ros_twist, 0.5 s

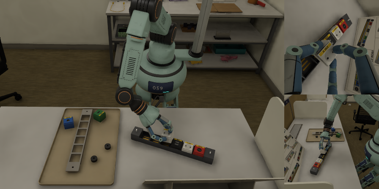R 455 0 97, 20 73 -65, 97 -5 24, 33, tips 0 -29 147, 10 6 141, -26 19 147. Base. Camera 1164 -128 855, -79 2 -62, 1 100 2

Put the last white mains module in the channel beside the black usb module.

twist: {linear: {x: -0.002, y: 0.001, z: -0.024}, angular: {x: -0.01, y: 0.05, z: -0.05}}
gripper: {position: 0.018}
thumb: {thumb_x: 0.000, thumb_y: 0.000, thumb_z: 0.000}
index: {index_x: 0.000, index_y: 0.000, index_z: 0.000}
middle: {middle_x: 0.000, middle_y: 0.000, middle_z: 0.000}
cmd_vel: {linear: {x: 0.000, y: 0.000}, angular: {z: 0.000}}
